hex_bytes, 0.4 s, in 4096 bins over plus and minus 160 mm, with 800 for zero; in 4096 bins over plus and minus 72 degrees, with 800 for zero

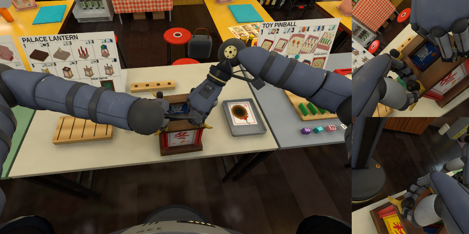R 87 475 309, 1 100 0, -71 1 -70, 18, tips 14 31 124, 24 63 125, 6 65 125, -9 40 62, -21 40 56. L -42 475 292, 0 100 0, -3 0 -100, 19, tips 16 -31 124, 23 -64 125, 6 -64 125, -10 -40 62, -21 -40 56. Base. Head 0 56. Camera 692, 0 83 56, 100 0 0

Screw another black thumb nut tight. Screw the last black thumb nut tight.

7F98008037FA7FECDAF7E80D80E7F98008008008008008008028067CF7FA7FE7EC7FC80E8077FE7FECDFF848037C97EA80382D7EF7FF8297F28017FB7CF8017F17E2800800800800800
